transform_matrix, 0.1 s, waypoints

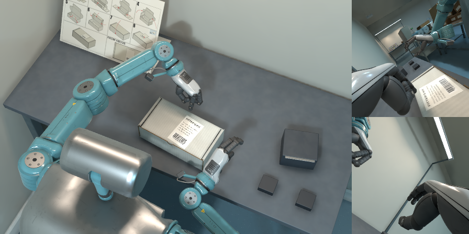R 503 -191 983, 88 -24 -40, 39 -9 92, 45, tips 15 17 124, 21 77 126, 4 77 126. L 589 15 953, -18 -20 -96, 4 98 -21, 0, tips 21 -44 80, 18 -47 124, 6 -44 74. Base. Camera -263 -436 2454, 45 27 -85, 50 -87 -1
right matrix: 0.259 0.390 0.884 0.503 0.966 -0.094 -0.241 -0.191 -0.011 0.916 -0.401 0.983; gripper: 0.045; thumb: 0.015 0.017 0.124; index: 0.021 0.077 0.126; middle: 0.004 0.077 0.126
left matrix: -0.982 0.039 -0.182 0.589 0.076 0.977 -0.199 0.015 0.170 -0.210 -0.963 0.953; gripper: 0.000; thumb: 0.021 -0.044 0.080; index: 0.018 -0.047 0.124; middle: 0.006 -0.044 0.074
base: 0.000 0.000 0.000

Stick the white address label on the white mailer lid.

right matrix: 0.253 0.388 0.886 0.503 0.967 -0.091 -0.237 -0.191 -0.011 0.917 -0.398 0.982
left matrix: -0.983 0.038 -0.181 0.549 0.075 0.977 -0.202 0.026 0.170 -0.212 -0.962 0.931; thumb: 0.022 -0.044 0.081; index: 0.017 -0.049 0.125; middle: 0.006 -0.044 0.075
base: 0.000 0.000 -0.001
